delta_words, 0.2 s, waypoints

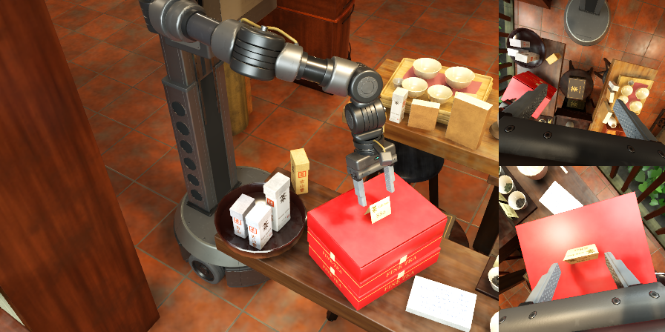R 240 944 862, 16 94 -29, -87 0 -48, 74. L 153 577 1299, 0 100 0, 58 0 82, 110. Camera 1187, -5 69 72, 100 7 0

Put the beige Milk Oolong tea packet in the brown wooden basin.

R left 23 up 3 away 36 tipaway 2 cw 2 tipleft 1 L right 0
